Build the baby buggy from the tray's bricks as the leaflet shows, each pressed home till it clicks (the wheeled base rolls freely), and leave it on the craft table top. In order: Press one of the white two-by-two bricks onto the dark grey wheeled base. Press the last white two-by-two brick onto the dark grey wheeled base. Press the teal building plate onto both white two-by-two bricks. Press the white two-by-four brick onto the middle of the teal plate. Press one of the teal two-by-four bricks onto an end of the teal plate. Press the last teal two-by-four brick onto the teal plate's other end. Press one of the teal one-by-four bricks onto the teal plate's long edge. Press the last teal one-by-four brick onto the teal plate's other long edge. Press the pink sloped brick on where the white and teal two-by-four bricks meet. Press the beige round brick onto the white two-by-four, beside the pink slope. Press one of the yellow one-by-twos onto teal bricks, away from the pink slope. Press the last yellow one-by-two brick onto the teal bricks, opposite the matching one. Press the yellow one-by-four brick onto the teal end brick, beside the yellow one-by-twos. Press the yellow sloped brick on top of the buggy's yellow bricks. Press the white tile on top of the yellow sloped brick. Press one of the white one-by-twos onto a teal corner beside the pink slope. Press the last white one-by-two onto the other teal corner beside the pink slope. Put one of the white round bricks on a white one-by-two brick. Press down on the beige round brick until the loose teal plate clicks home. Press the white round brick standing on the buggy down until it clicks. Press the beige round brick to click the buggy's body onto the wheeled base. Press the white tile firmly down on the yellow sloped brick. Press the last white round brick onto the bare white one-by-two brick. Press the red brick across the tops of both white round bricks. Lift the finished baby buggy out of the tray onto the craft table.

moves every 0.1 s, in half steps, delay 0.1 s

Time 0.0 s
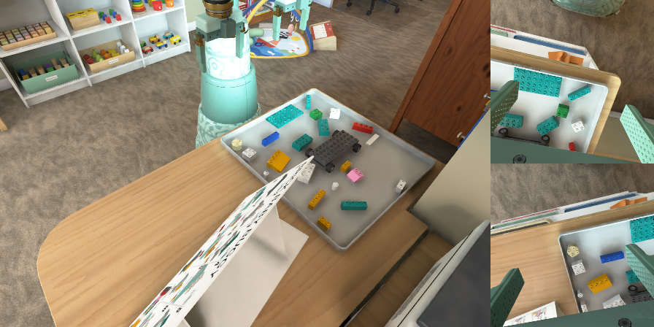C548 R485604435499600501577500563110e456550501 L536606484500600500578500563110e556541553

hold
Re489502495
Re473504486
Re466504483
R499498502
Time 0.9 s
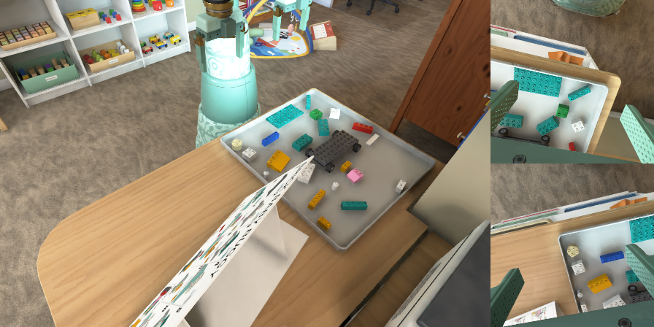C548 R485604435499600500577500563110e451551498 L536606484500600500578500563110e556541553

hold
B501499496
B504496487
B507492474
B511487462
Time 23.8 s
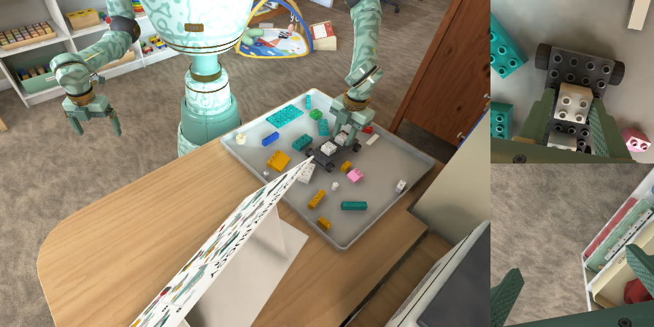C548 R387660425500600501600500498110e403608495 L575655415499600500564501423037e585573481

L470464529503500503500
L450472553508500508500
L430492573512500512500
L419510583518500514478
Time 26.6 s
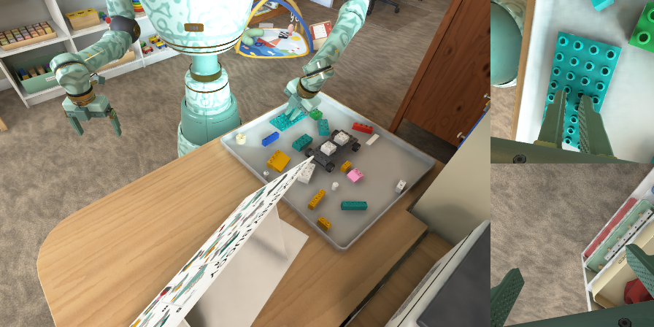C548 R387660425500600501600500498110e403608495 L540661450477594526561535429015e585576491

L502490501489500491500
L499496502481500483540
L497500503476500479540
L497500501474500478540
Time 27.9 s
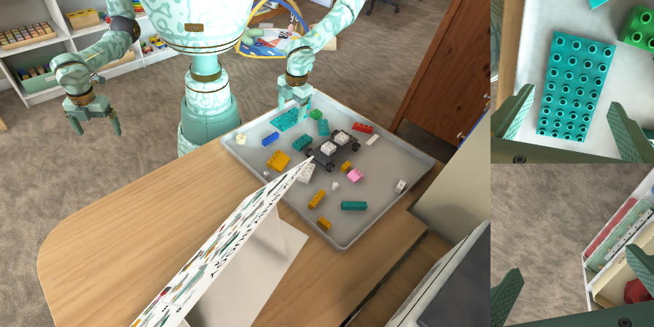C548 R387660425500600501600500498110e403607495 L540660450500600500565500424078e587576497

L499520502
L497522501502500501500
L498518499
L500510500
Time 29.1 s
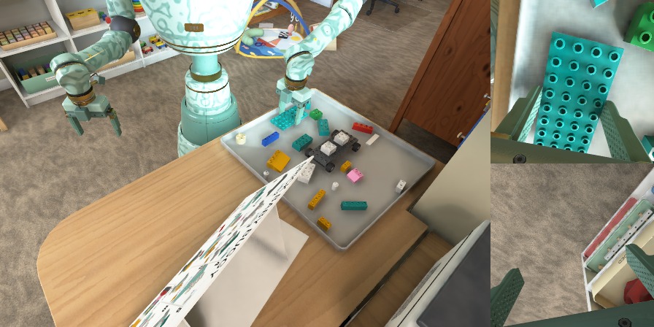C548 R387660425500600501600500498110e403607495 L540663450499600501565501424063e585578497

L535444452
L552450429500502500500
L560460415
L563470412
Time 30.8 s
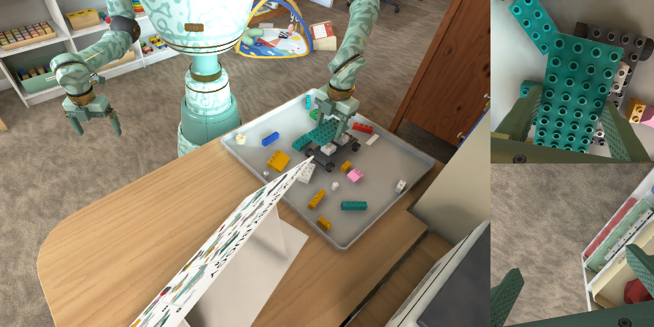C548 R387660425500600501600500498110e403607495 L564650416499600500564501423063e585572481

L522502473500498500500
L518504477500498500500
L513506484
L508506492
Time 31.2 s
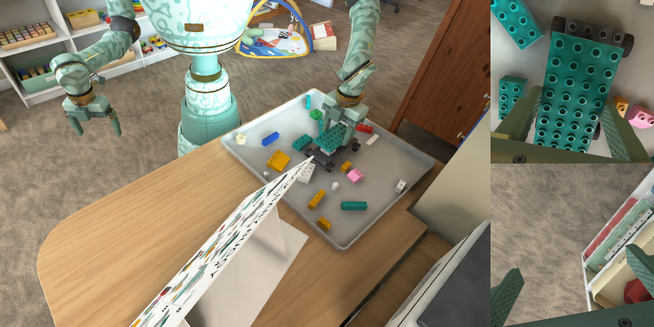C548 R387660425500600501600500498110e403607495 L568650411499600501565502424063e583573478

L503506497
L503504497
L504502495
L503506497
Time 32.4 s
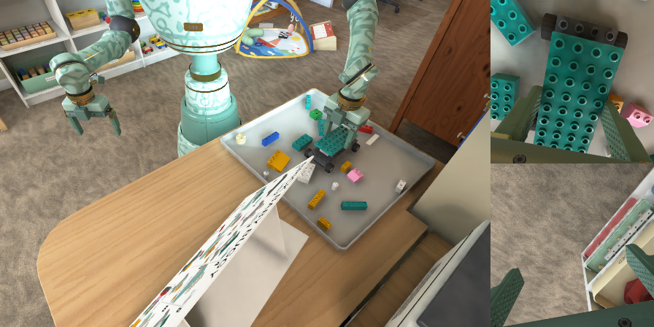C548 R387660425500600501600500498110e403607495 L569651409499600500565501424063e582574477

L501538507503500499500
hold
hold
hold
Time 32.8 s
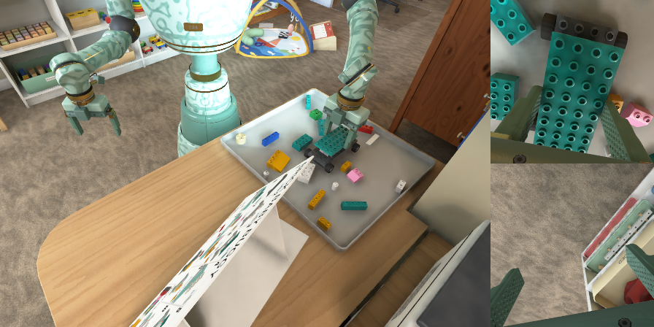C548 R387660425500600501600500498110e403607495 L569651409499600500565500424063e582575477

L503516508
L503498508
L498494506
L494496504
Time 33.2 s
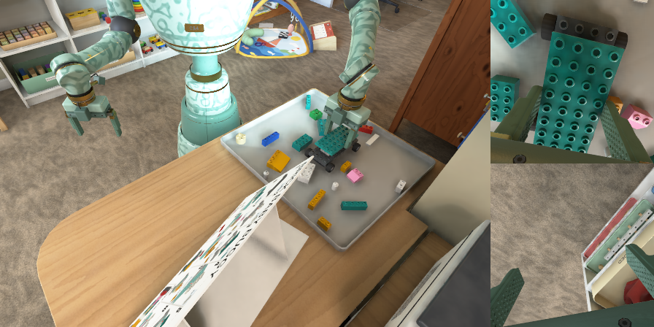C548 R387660424500600501600500498110e403608495 L569651410499600501565501424063e583574477

L493500501
L500504500
L503504497
L506504496
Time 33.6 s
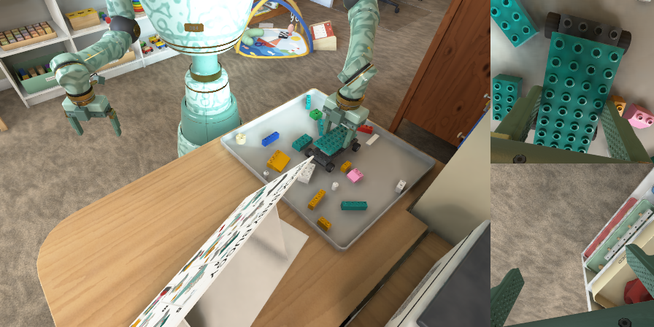C548 R387660425500600501600500498110e403607495 L568651410499600501565501424063e582574477

L503508497
L500512500
L499514502
L500518504
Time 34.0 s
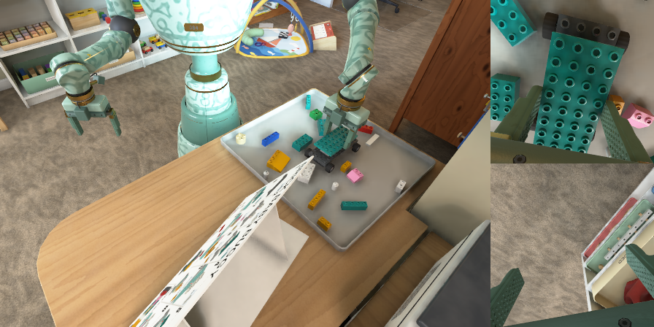C548 R387660425500600501600500498110e403607495 L569652409499600500565501424063e582574477

L500524504
L500528504
L501528503
L502530505
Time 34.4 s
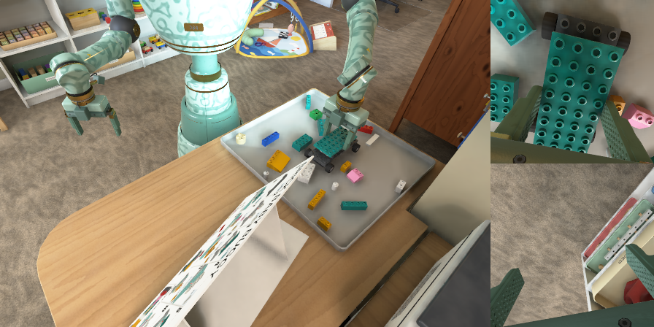C548 R387660425500600501600500498110e403607495 L568653409499600500565500424063e581575477

L502532505
hold
hold
hold
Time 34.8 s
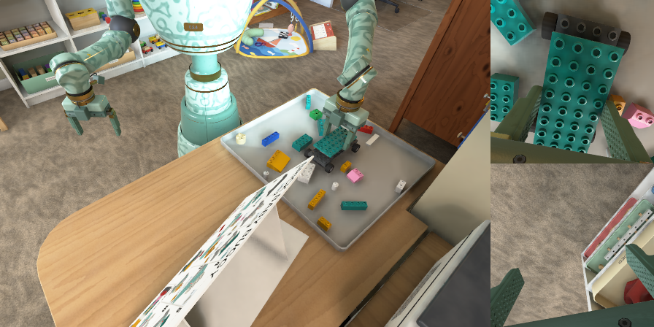C548 R387660425500600501600500498110e403607495 L568653409499600500565500424063e581575476

L504516506
L504502506502500501510
L500500504502500501506
L499498502
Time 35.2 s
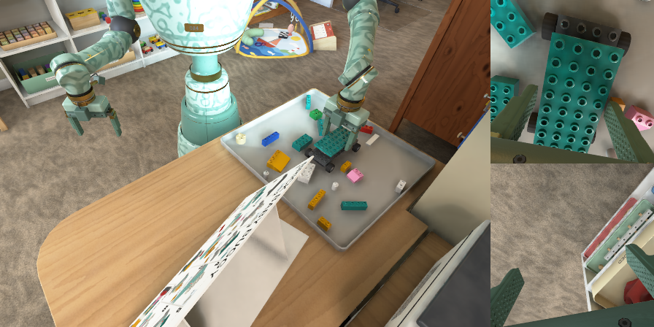C548 R387660424500600501600500498110e403608495 L569653410499600501565501424069e582575477

hold
L498494499
L494482493
L483470484500496500500
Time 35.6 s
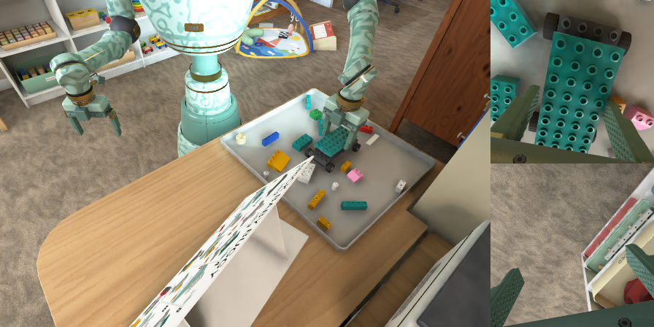C548 R387659425500600501600500498110e403607495 L569652410499600501565501424069e582575477

L455472462500482500500
L431484438500468500500
L417494424498460499500
L416504421499458497478
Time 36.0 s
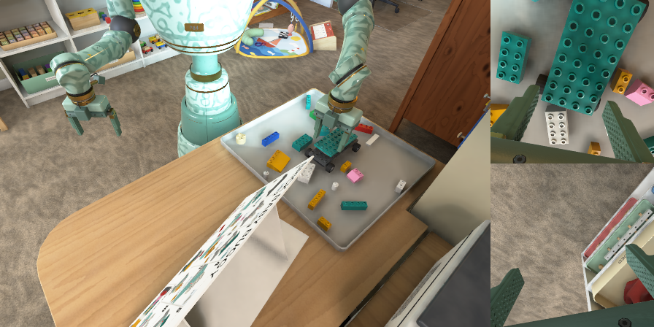C548 R387659425500600501600500498110e403607495 L558647400499600501576501435069e577576470

L434526440499464497500
L455544462498474499500
L477546482497486501500
L492534492498494499500
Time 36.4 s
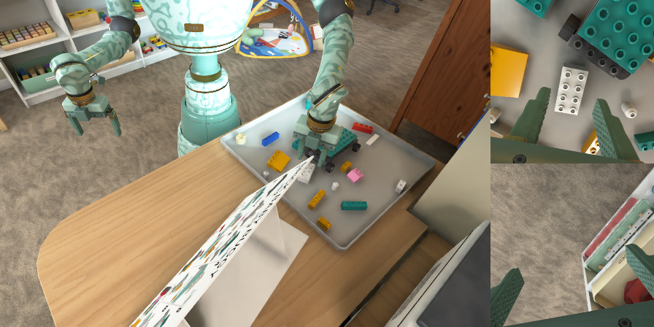C548 R387660424500600501600500498110e403607495 L545653389500600500589500455047e562580458

L500518500
L500506500
hold
hold
L500516500501500503500
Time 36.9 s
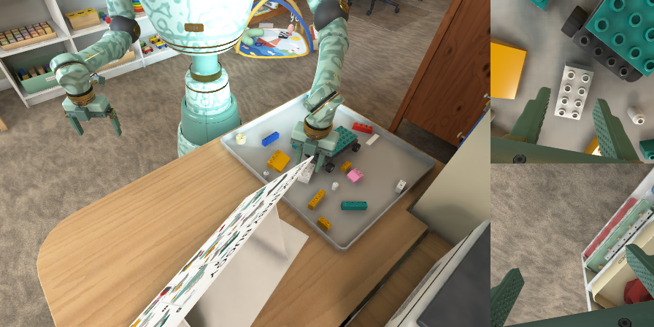C548 R387660425500600501600500498110e403607495 L545657388500600500590500456047e559581456

L502530501
L500532500
L500526500
L500514500
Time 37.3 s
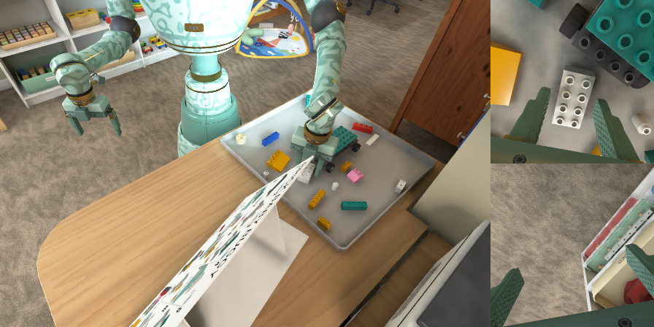C548 R387660424500600501600500498110e403607495 L545662388499600501590501456047e556582455

L499506502
hold
hold
L500498500500500500473
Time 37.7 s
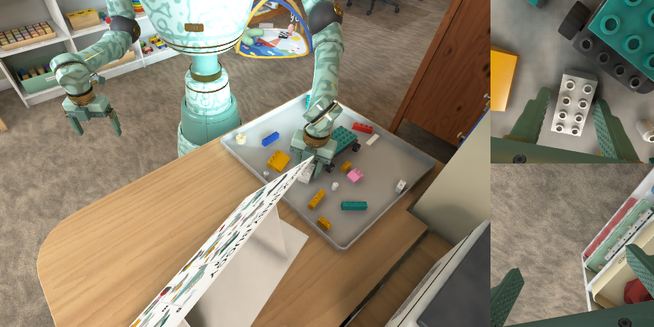C548 R387660425500600501600500498110e403607495 L545664388499600500590501456047e555582455

hold
hold
hold
L500496500
L502482501
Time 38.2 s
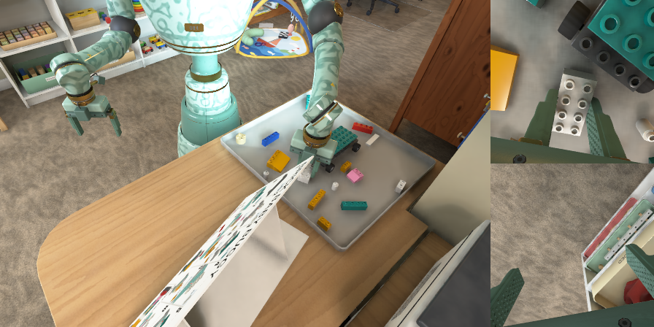C548 R387660425500600501600500498110e403607495 L545664388499600500590501456030e555582455

L503462503500502500500
L507436509500508500500
L518418519500518500500
L541422537500528500500
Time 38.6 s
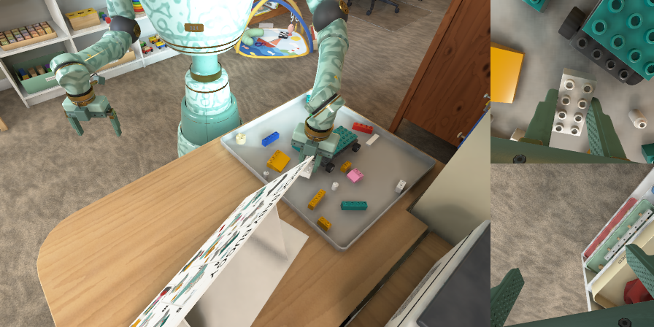C548 R387660424500600501600500498110e403607495 L546656389499600500589500454030e560581457

L560440558502534501500
L573466570502536501500
L574488571502534501500
L565502562502528501500
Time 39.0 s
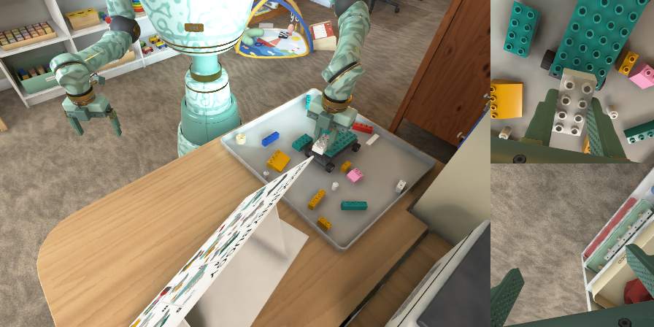C548 R387660425500600501600500498110e403607495 L557643399499600499576500435030e576576468

L551506550500520500500
L532512531500510500500
L519516517
L508512508
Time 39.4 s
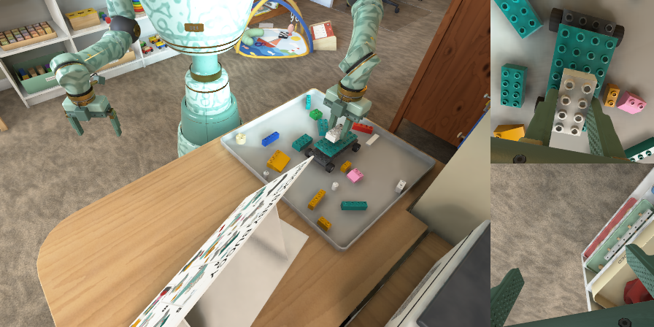C548 R387660425500600501600500498110e403607495 L568645409499600500565500424030e584572478

hold
hold
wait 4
L498498499
hold
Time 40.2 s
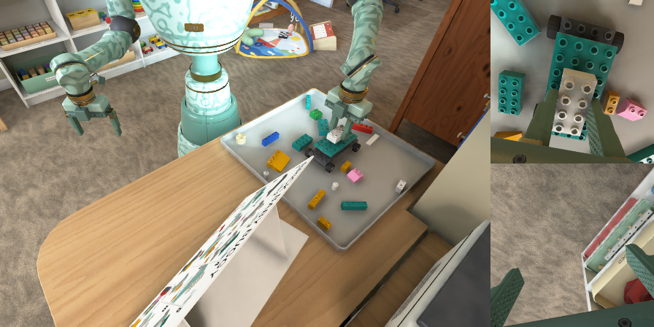C548 R387660425500600501600500498110e403607495 L569646410499600500565500424030e584572478

hold
hold
L498506499501502498500
L498512499
L498512499
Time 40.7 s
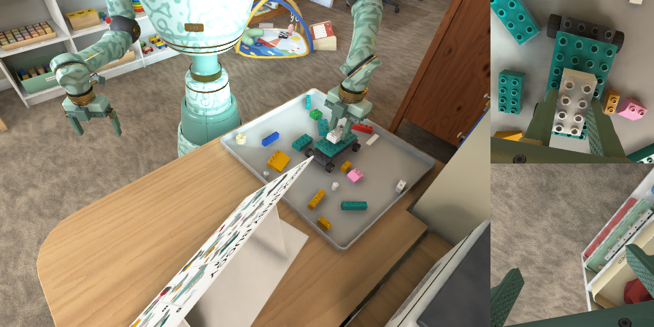C548 R387660425500600501600500498110e403607495 L569647410499600500565500424030e584572478

L501506498
L502504496
L504504495
L503508497
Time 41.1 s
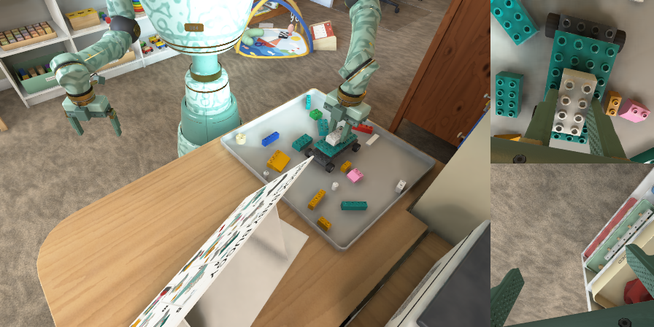C548 R387660425500600501600500498110e403607495 L568648409500600500565500424030e583573477

L502514501
L501520503
L501524503
L501528503
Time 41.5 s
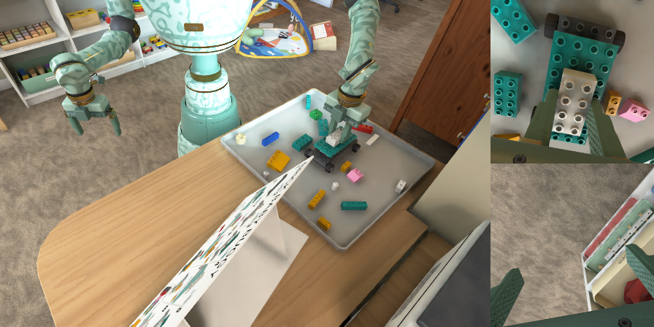C548 R387660425500600501600500498110e403607495 L568649409500600500565500424030e582574477

L501530503
hold
L503530503
hold
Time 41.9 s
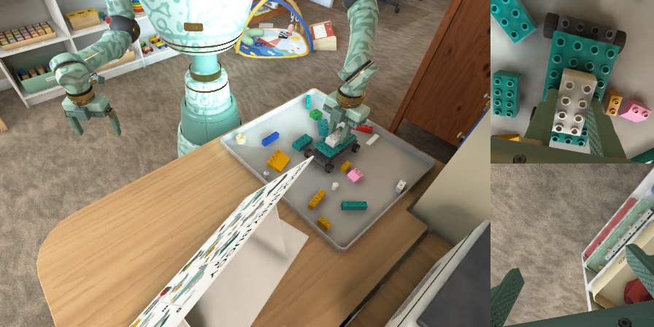C548 R387660425500600501600500498110e403607495 L568649409500600500565500424030e582574477

hold
L503526503
L502514505
L502502505500500500510
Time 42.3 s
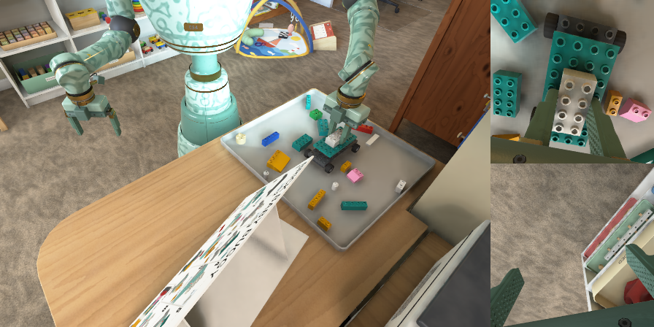C548 R387660425500600501600500498110e403607495 L568649409500600500565500424030e582574477

L503500503500500500507
hold
hold
L497494501
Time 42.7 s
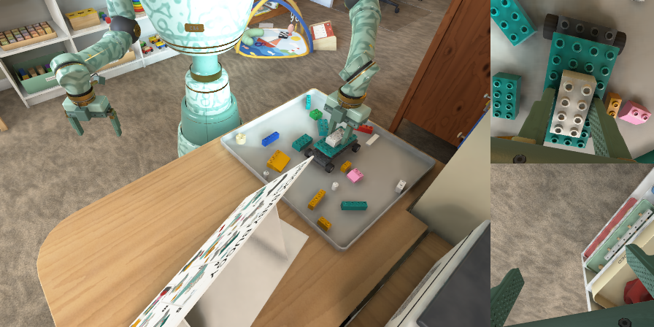C548 R387660425500600501600500498110e403608495 L569650409499600500565500424037e583574477

L499480502
L501464509500502500500
L498458532500518500500
L496462561501536498538
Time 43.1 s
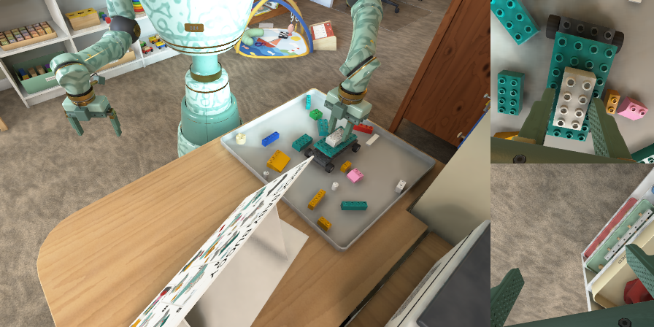C548 R387660424500600501600500498110e403607495 L568644411500600500563500423037e586570480

L494478582500554500500
L492496590502566501500
L492518586502572501500e527466550
L494536576502570501500e515480541
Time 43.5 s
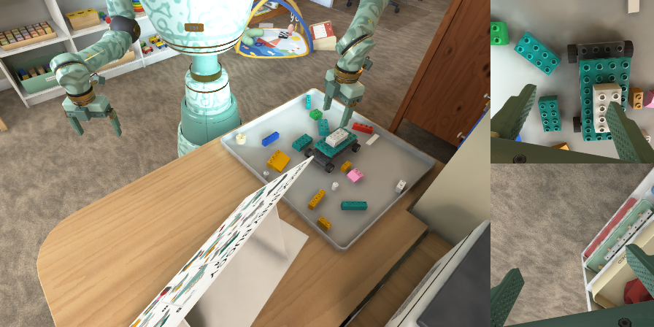C548 R387660425500600501600500498110e403607495 L567641425500600500534499406075e593562489

L495554554500552500500
L498560532500532500500
L498552514500516500500
L500534504
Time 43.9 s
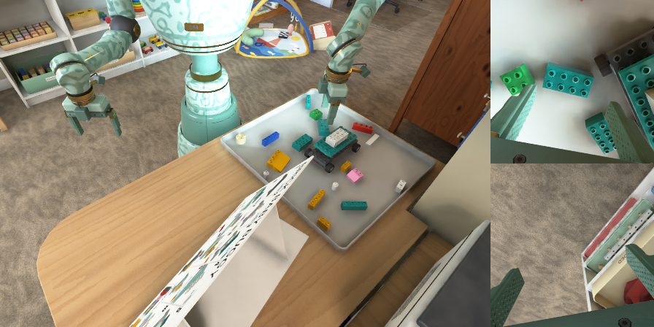C548 R387660425500600501600500498110e403607495 L566651437500600500496500400075e594562495

L499518502
hold
hold
hold
